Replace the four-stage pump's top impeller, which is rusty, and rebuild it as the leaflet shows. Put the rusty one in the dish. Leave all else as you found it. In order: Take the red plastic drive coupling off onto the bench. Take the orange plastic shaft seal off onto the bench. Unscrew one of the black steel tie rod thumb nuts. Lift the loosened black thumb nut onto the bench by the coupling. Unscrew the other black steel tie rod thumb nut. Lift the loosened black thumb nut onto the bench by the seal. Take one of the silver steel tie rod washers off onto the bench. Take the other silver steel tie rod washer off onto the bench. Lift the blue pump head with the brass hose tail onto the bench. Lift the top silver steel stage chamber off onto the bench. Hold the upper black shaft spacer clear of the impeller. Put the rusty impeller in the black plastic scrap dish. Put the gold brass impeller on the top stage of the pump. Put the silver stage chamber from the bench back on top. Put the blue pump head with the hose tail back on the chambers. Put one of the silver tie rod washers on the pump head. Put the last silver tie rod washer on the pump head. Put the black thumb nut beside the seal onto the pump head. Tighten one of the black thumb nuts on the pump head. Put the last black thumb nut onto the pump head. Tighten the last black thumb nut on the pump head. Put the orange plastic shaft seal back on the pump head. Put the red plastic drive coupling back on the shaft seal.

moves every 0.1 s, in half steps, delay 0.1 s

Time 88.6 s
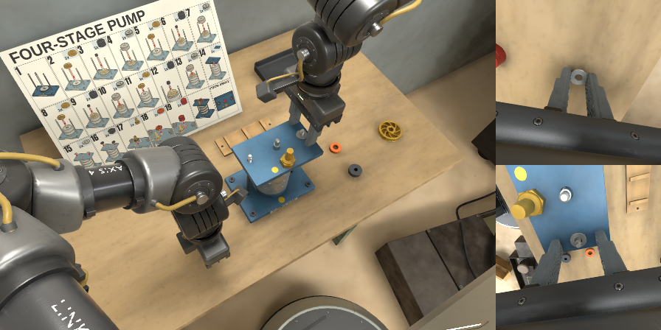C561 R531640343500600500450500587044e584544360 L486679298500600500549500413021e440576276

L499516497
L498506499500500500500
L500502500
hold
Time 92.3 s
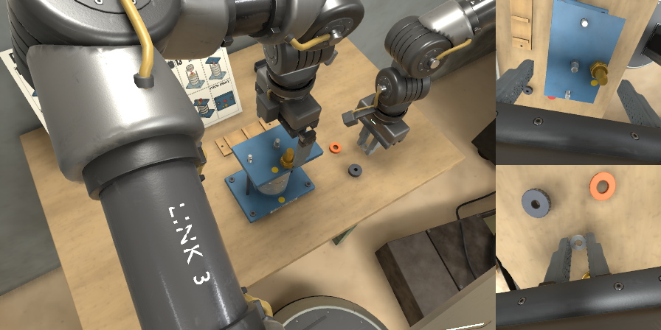C561 R576678359500600500451500587021e623572374 L520633335500600499549499413110e476541298

R498516499 L497552498
L499538497
R500502500 L501524498
hold
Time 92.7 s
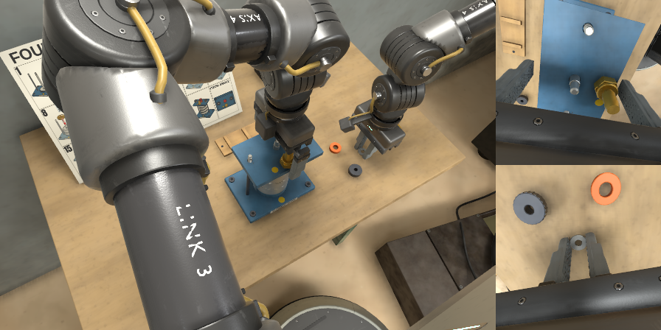C561 R576681359500600500451500587021e623575373 L519644335500600500549499413110e476549300

L500502500
L500500500
hold
R500502500500500500540 L500500500500500500460
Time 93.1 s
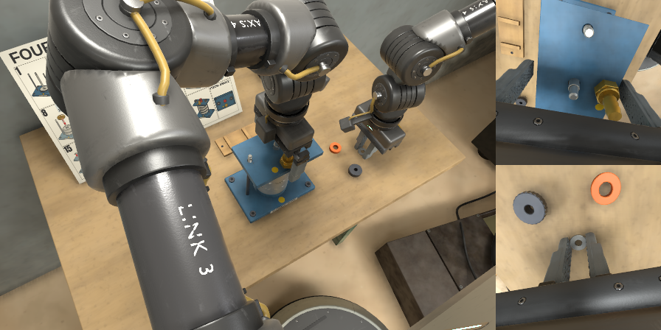C561 R576681359500600500451500587021e623575373 L519645335500600500549500413110e476550301

R501502498500500500540 L499500502
R501502498500500500540
R501502498500500500540 L500500500
R501502498500500500540
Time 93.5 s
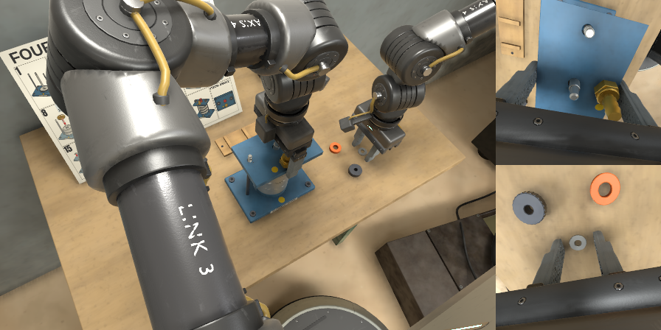C561 R576681359500600500451500587046e623575373 L519645335500600500549500413094e476550300

R501502498500500500540 L501500498
R500502500500500500527
hold
L500496500
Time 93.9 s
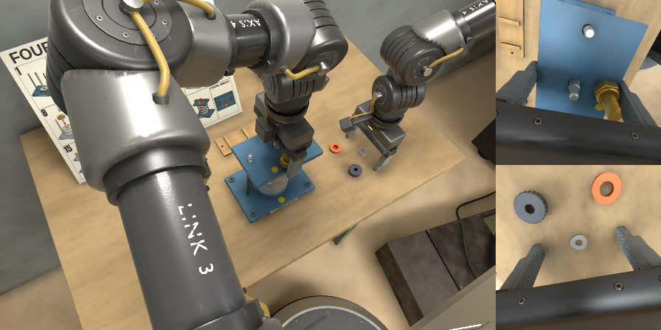C561 R576681359500600500451500587095e623575373 L519645335500600500549500413094e476550300

R500502500 L500484500
R500498500 L500468500
R500490500 L500452500
R492476497 L500444500
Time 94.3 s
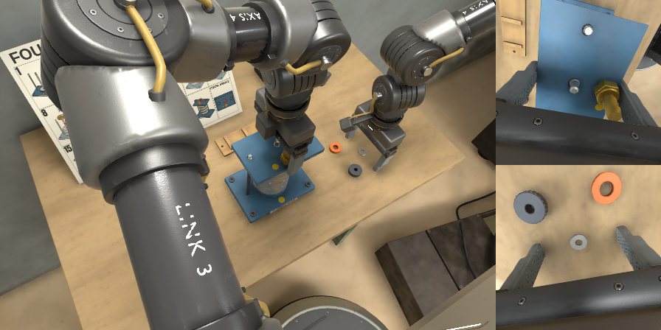C561 R576681359500600500451500587095e623575373 L519641335500600500549500413094e476548300

R476454489 L501442498
R458438481 L491444492
R439428475 L469448471
R428426470 L445460450e441464455
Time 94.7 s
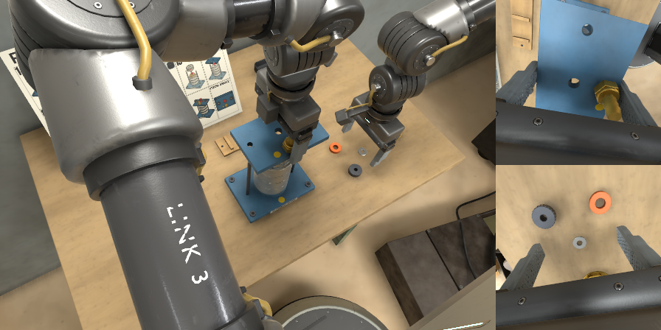C561 R570671356500600500451500587095e619570374 L518630334500600500549500413094e475540297

R421428467 L429482434e425478446
R419432466 L420504426e418496443
R421434467 L421518424e417508441
R422434468 L424526426e421518441
